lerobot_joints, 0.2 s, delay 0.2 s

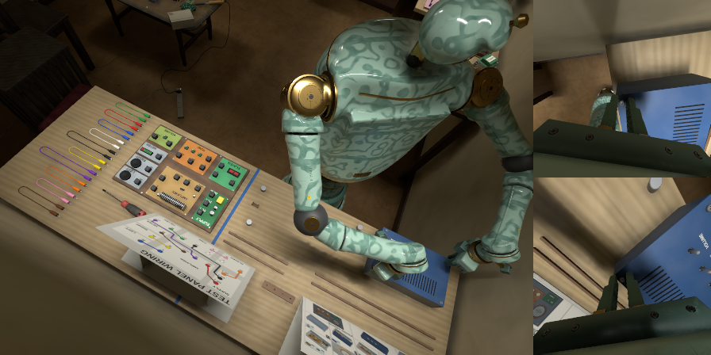R joints 57 5 -76 75 86 -108 76, 437 16 89, 0 1 -100, -42 91 1, 16. L joints 49 48 -64 93 91 -98 -78, 451 294 89, 0 0 -100, 54 -84 0, 16. Torso joints 397. Base. Camera 503 -465 1034, -42 16 -89, 16 98 10
{"right_j1.pos": 56.6, "right_j2.pos": 4.7, "right_j3.pos": -75.9, "right_j4.pos": 75.4, "right_j5.pos": 85.6, "right_j6.pos": -107.6, "right_j7.pos": 75.8, "right_grip.pos": 14, "left_j1.pos": 49.0, "left_j2.pos": 48.0, "left_j3.pos": -64.1, "left_j4.pos": 92.7, "left_j5.pos": 90.5, "left_j6.pos": -97.8, "left_j7.pos": -77.5, "left_grip.pos": 14, "t1.pos": 396.9, "forward.pos": 0.0, "left.pos": 0.0, "turn_left.pos": 0.0}

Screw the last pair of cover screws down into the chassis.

{"right_j1.pos": 57.6, "right_j2.pos": 5.1, "right_j3.pos": -77.4, "right_j4.pos": 75.6, "right_j5.pos": 86.4, "right_j6.pos": -106.6, "right_j7.pos": 25.0, "right_grip.pos": 14, "left_j1.pos": 49.2, "left_j2.pos": 48.2, "left_j3.pos": -64.3, "left_j4.pos": 92.6, "left_j5.pos": 90.9, "left_j6.pos": -97.6, "left_j7.pos": -26.7, "left_grip.pos": 14, "t1.pos": 396.9, "forward.pos": 0.0, "left.pos": -0.1, "turn_left.pos": 0.0}
